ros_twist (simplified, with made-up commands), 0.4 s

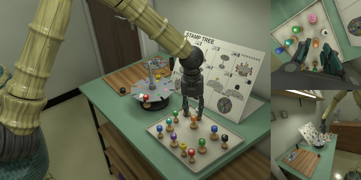R 666 -435 97, -1 0 -100, 57 -82 0, 40. Base. Camera -14 -983 779, 51 67 -54, 73 -67 -15

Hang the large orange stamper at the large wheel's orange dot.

twist: {linear: {x: 0.000, y: 0.000, z: -0.021}, angular: {x: 0.00, y: 0.00, z: 0.00}}
gripper: {position: 0.040}
cmd_vel: {linear: {x: 0.000, y: 0.000}, angular: {z: 0.000}}
